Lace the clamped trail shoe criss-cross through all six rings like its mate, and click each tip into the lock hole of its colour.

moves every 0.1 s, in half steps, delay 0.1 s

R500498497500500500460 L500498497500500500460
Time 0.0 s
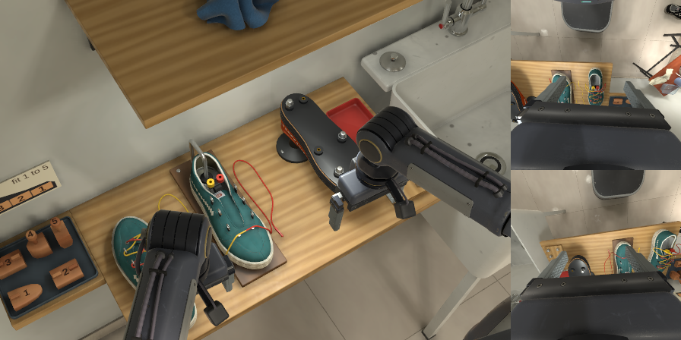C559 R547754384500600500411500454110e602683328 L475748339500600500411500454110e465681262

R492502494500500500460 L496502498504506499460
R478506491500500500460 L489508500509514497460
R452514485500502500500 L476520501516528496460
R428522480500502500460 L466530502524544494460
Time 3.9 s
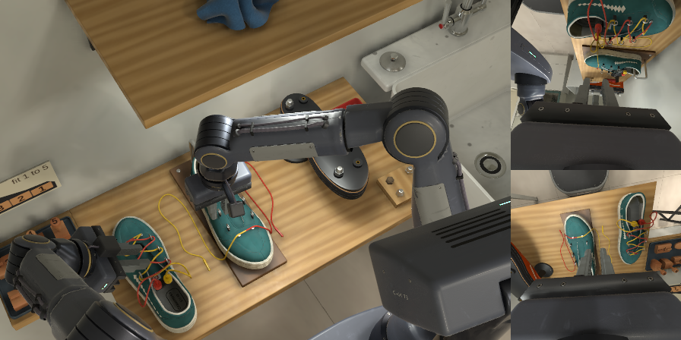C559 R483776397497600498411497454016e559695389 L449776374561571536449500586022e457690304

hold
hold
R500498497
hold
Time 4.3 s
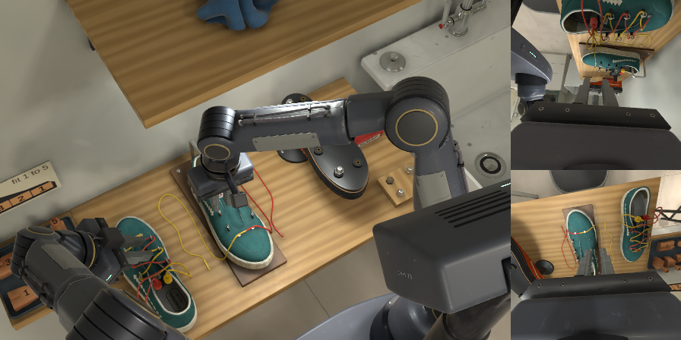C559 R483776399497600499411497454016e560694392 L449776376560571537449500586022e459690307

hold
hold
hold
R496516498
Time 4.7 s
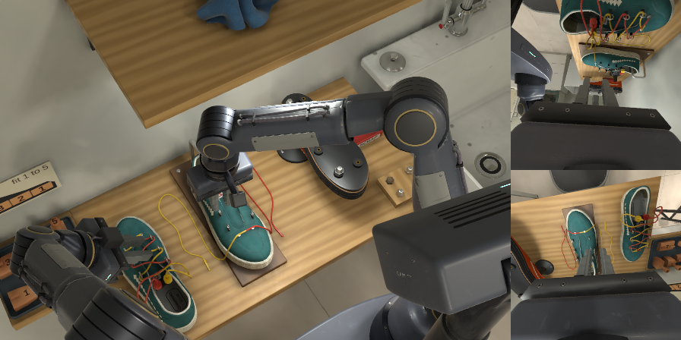C559 R483776399497600498411497454016e560695392 L449776376560571536449500586022e458690307

R486540497
R475572494
R468594492
R469604494
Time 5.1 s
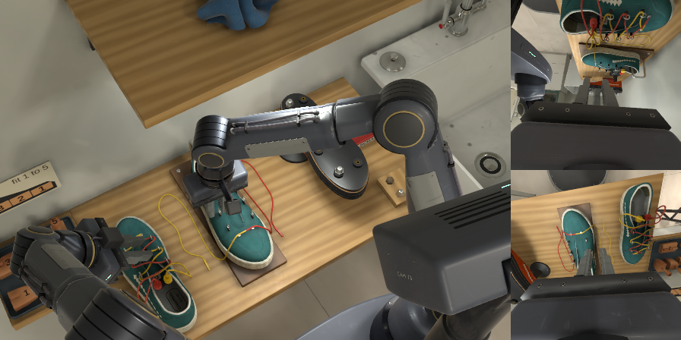C559 R480785399497600498411497454016e555698394 L449776376560571536449500586022e458690307

R475602494501498501500
R485598493
R490596493
R494588494
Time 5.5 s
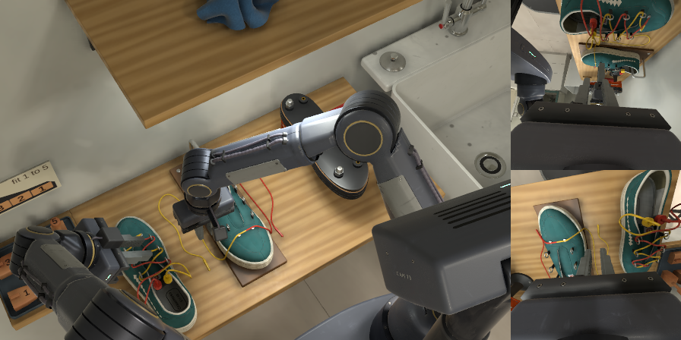C559 R474807397498600499412497453016e543708396 L449776376560571536449500586022e458690307

R494582494e466548513
R496562496
R497540497
R501518499
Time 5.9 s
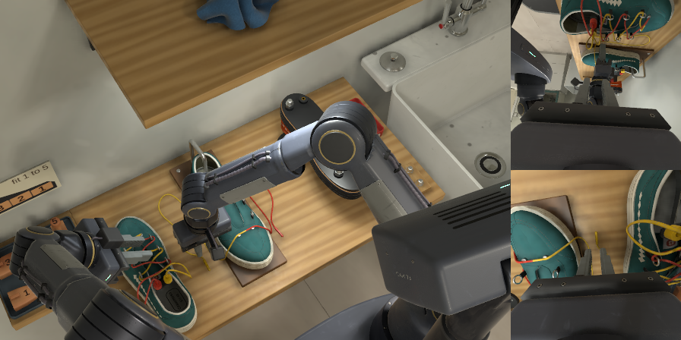C559 R472824396497600499412497453016e536717398 L449776376560571536449500586022e458690307

hold
hold
R501506499
R500518497
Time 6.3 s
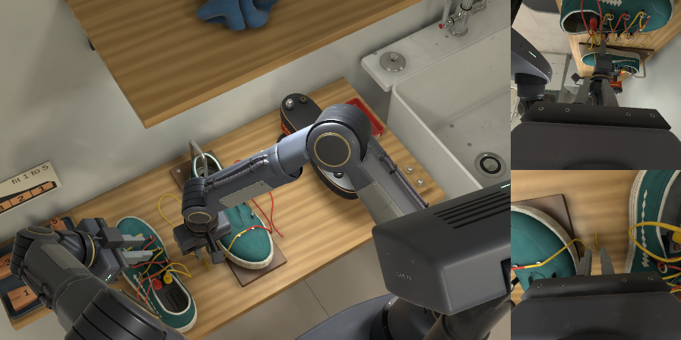C559 R472827396497600499412497453016e535718398 L449776376560571536449500586022e458690307

R500526497
R500528497
R501524499
R501514499500500500485
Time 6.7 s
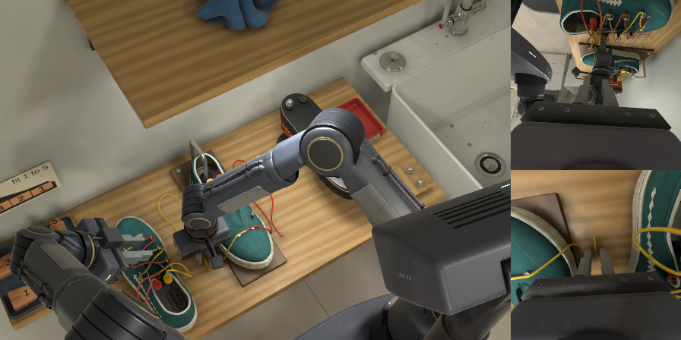C559 R472833396497600499412497453016e532721398 L449776376560571536449500586022e458690307

hold
hold
hold
hold
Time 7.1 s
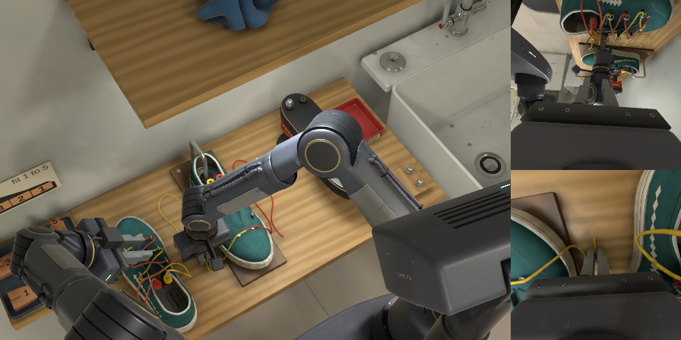C559 R472834396497600499412497453005e531722398 L449776376560571536449500586022e458690307

hold
R503496500
R506484497
R510468493
R517442486
R524424482500496500500 L503498500501502501500
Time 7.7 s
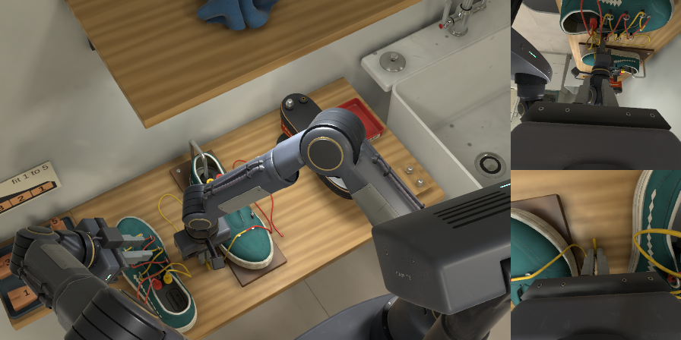C559 R472831395497600499412497453004e533720398 L449776376560571536449500586022e458690307

R533418474500484500500 L507502504507508504500
R542424463500470497500 L511506512514516509500
R552430453502454496500 L518512522525528515500
R558438450503440497500 L523518530535542522500
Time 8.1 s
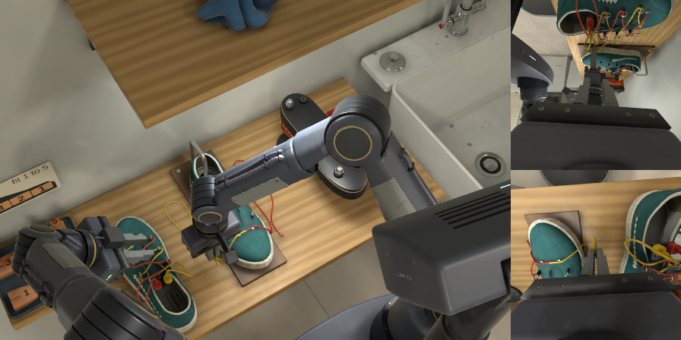C559 R478815390497600499417497444004e542708395 L450777377561571536454494588022e458690308

R556454463503434497500e548472507 L527520537542550526500
R549468481502432496500 L527522540545552527500
R541484505500430497500 L529524542546554528500
R532496525500434500500 L527522537546552528500
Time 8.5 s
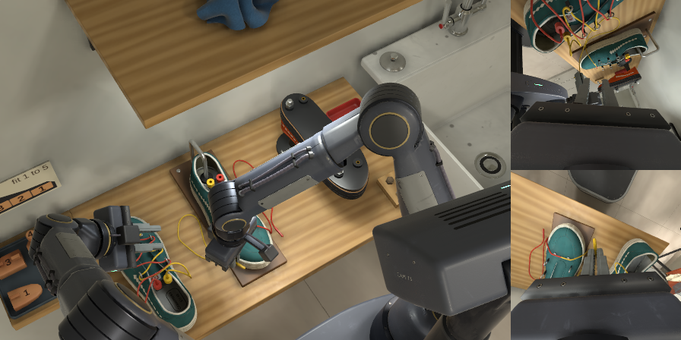C559 R489805382500600500447500415004e552700395 L454780384561571536484466593022e455693312

R525502529500444500500 L525518532538542522500e480518511
R521502527500454500500 L522516523528534518500e459530489
R518504524500460500500 L519514520524528516500e443542472
R513504529500458500500 L522518520526528516500e431556469
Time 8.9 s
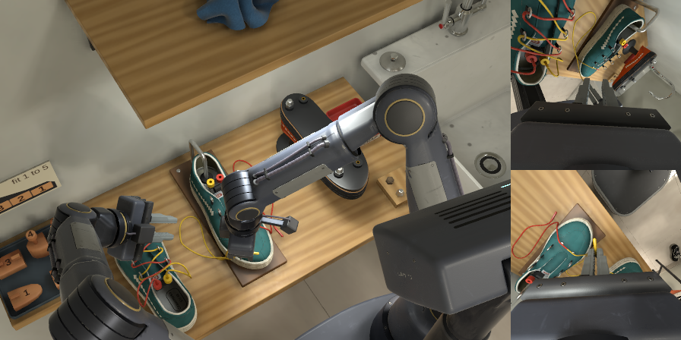C559 R494804387500600500489500401004e559702401 L460785391561571536522441578022e449697313

R506508541500450500500 L533526526529532516500e428570477
R494512552500448500500 L542532529531534518500e431580488
R481518565500450500500 L545536529529532516500e442580500
R473520562500458500500 L539530524524526513500e459564509
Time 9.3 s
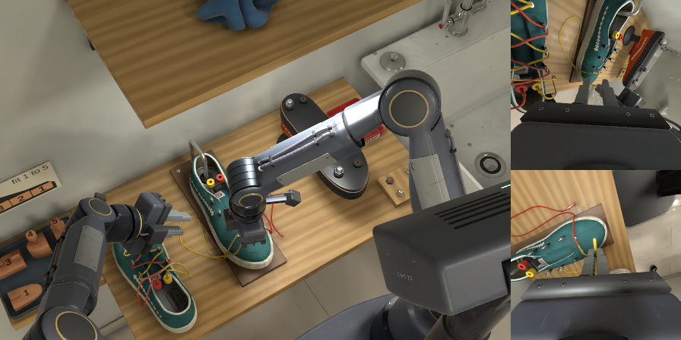C559 R496806396500600500527500404004e561706407 L466792397561571536549431554022e435711308

R476522550501468501500 L528520515514518509500e473546509
R484520532501480501500 L518512508508510506500e484528507
R493514515501490501500 L510504502
R498508504
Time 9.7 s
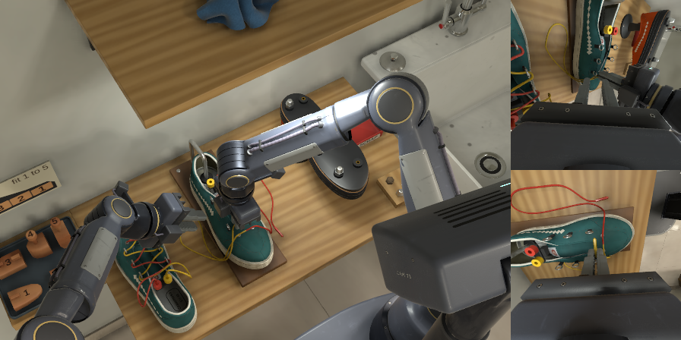C559 R491811407500600500550500413004e559714413 L472797401561571536560429537022e428722309

R503504500
hold
hold
hold
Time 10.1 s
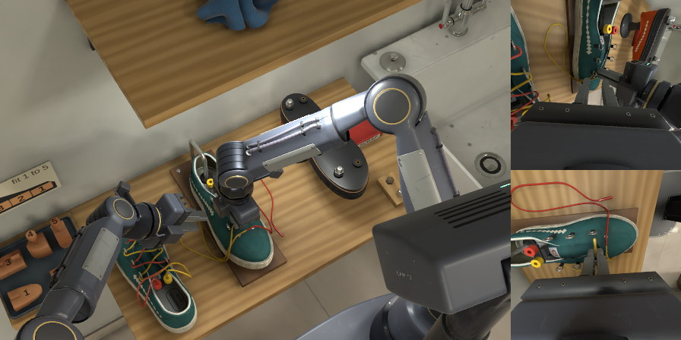C559 R490812408500600500551500414004e559715413 L472797401561571536561429537022e428722309

R504498502
R507500504
R513500507
R517500509
R520498512
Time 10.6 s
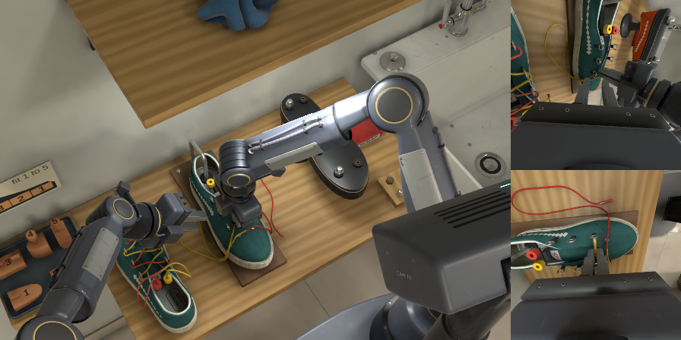C559 R492813409500600500551500414004e560714413 L472797401561571536561429537022e428722309

R522498512
R518500510
R513500505500500500518
R507498502
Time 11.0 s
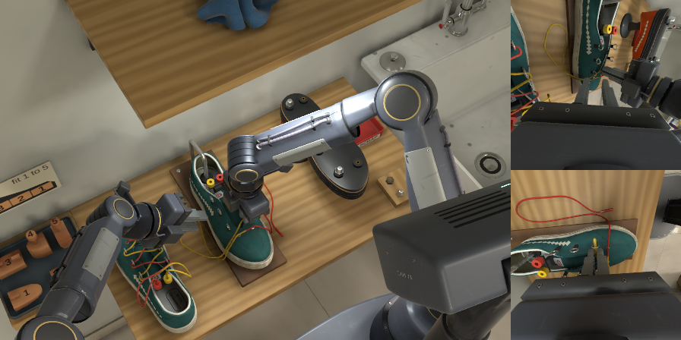C559 R495813411500600500551500414004e563714414 L472797401561571536561429537022e428722309

hold
hold
hold
hold
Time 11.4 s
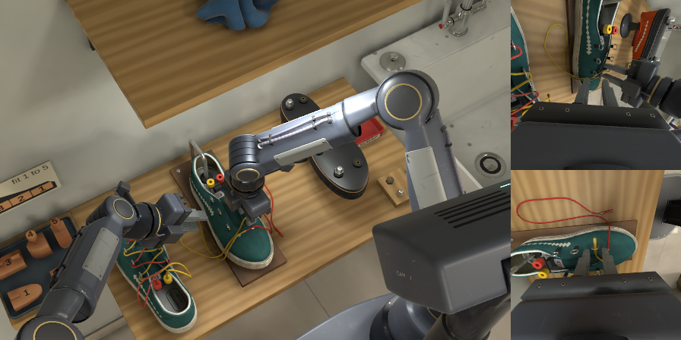C559 R496813412500600500551500414022e563713414 L472797401561571536561429537022e428722309

R503500500
R507500502
R514502506
R522504512
R527504513
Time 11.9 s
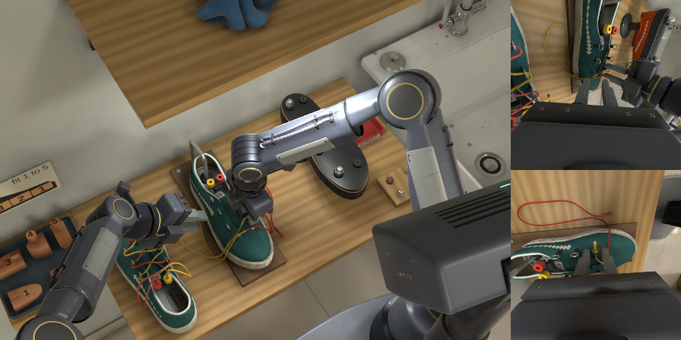C559 R498813413500600500551500414022e564713414 L472797401561571536561429537022e428722309

R522504512
R517502509
R510500504
hold
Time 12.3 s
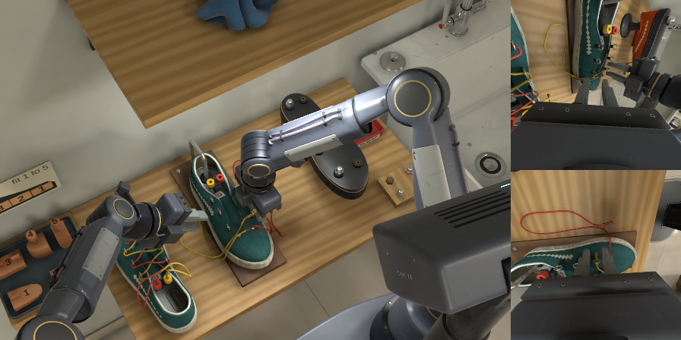C559 R501814415500600500551500414022e568713415 L472797401561571536561429537022e428722309

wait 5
R500500497
hold
R501498499
hold
hold
R501498499
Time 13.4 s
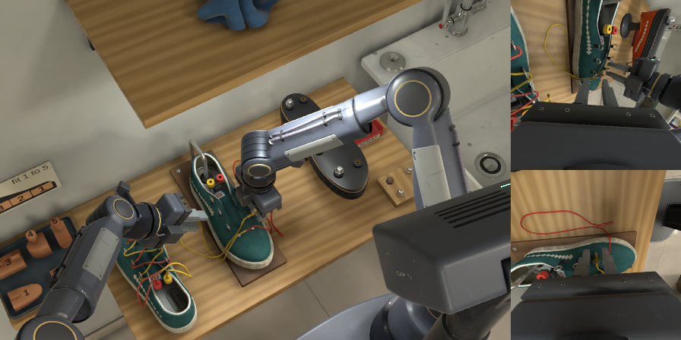C559 R501814415500600500551500414022e568713415 L472797401561571536561429537022e428722309

R501496499
hold
R503496500500500500478
hold
hold
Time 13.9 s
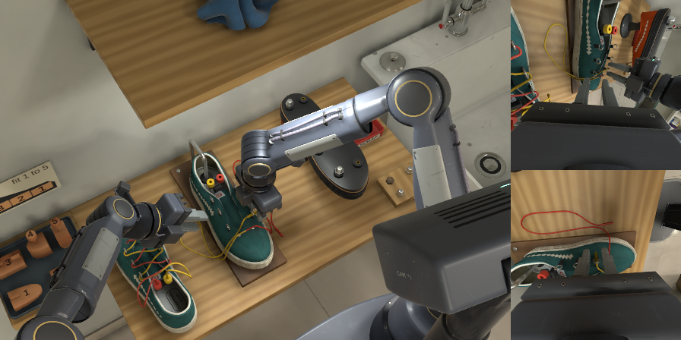C559 R501813415500600500551500414022e568712415 L472797401561571536561429537022e428722309

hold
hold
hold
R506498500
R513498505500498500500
